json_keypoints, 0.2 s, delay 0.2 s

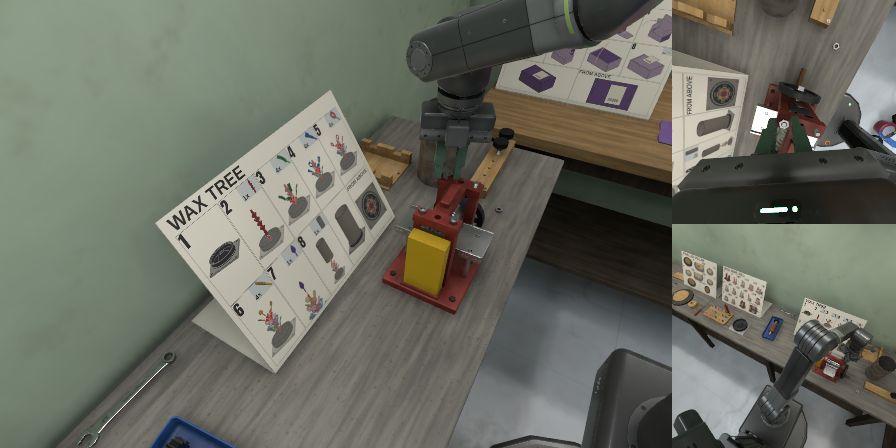R 496 -235 181, 0 0 -100, -92 -40 0, 20. Camera 327 355 626, 42 -59 -69, -84 -54 -5
{"arm": {"points": [496.4, -234.6, 301.5, 514.4, -226.8, 181.4, 477.6, -242.7, 181.5]}}

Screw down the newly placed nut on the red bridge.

{"arm": {"points": [495.2, -235.5, 301.6, 507.3, -229.3, 181.7, 483.8, -240.8, 181.6]}}
